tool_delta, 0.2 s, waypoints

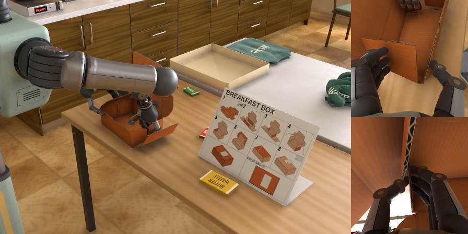R -94 968 1530, 18 95 25, -68 -6 73, 0, tips 0 -8 144, 23 8 146, 0 7 146, -23 7 147. L -301 903 1643, 72 69 -7, -53 49 -69, 84, tips 0 52 145, 23 -50 147, 0 -50 147, -23 -49 147. Base. Camera 1011, 0 51 86, 100 0 0

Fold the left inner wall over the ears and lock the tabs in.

R501500502500501500500t500520489i500484492m500489495r500489495 L501498510479486510499t500500500i500502500m500500500r500500500 B500500500
